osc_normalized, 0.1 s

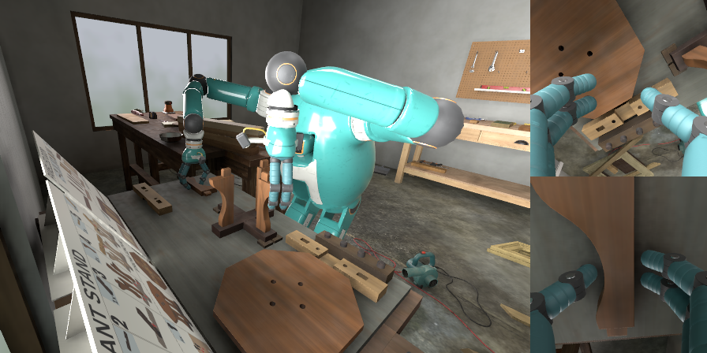R 435 -250 834, 4 0 -100, 100 -1 4, 40, tips 0 -29 145, 12 28 146, -12 29 147. L 521 287 1015, 0 0 -100, -61 -80 0, 41, tips 0 30 145, 12 -28 146, -12 -28 146. Base. Camera 870 629 1248, -63 -69 -36, -75 66 5

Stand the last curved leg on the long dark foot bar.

[0.000, 0.000, 0.000, 0.000, 0.000, 0.000, 0.70, 0.000, 0.026, -0.003, 0.000, -0.029, -0.003, 0.000, -0.024, 0.000, 0.000, 0.000, 0.000, 0.000, 0.000, 0.000, 0.49, 0.000, 0.000, 0.000, 0.000, 0.000, 0.000, 0.000, 0.000, 0.000, 0.000, 0.000, 0.000]
